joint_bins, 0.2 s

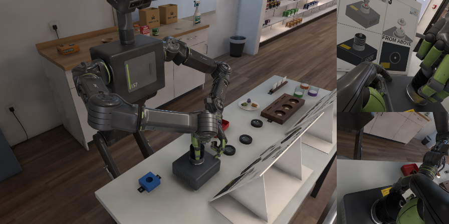R joints 95 22 -106 74 -43 76 88, 455 -44 124, -1 0 -100, -69 72 0, 59, tips 14 10 124, 24 84 126, 5 83 125, -10 43 57, -22 41 52. L joints 48 49 -77 113 20 -22 111, 459 21 75, 0 -85 -53, -100 1 -1, 50, tips 13 -1 117, 15 -88 122, 6 -43 74, -10 -40 66, -21 -39 60. Torso joints 450. Base. Camera 871 -566 734, -61 57 -55, 70 72 -3

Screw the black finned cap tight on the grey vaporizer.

124 96 130 91 116 186 54 176 128 131 128 128 126 128 128 126 128 128 128 131 129 126 131 128 128 128 128 128 128 128 143 128 128 128 128 128 128 128 128 128 128 128 128 128 128 128 128 128 128 128
